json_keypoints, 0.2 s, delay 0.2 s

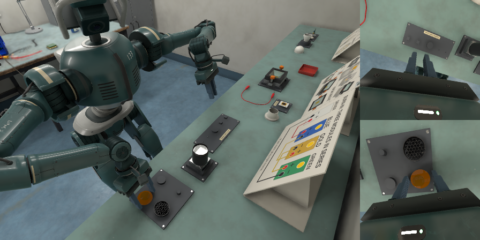R 398 -190 28, 31 3 -95, 11 -99 0, 58. L 353 272 158, 34 5 -94, 14 -99 0, 18. Base. Camera 728 -381 671, -49 57 -66, 77 63 -3
{"right": {"points": [361.0, -194.3, 142.0, 394.0, -151.5, 28.0, 402.9, -229.0, 28.1]}, "left": {"points": [312.7, 266.3, 271.4, 355.6, 253.3, 158.4, 350.4, 291.3, 158.6]}, "base": [0.0, 0.0, 0.000]}

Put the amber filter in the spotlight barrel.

{"right": {"points": [361.1, -193.7, 146.5, 394.7, -156.0, 32.5, 402.4, -223.0, 32.6]}, "base": [0.0, 0.1, 0.000]}
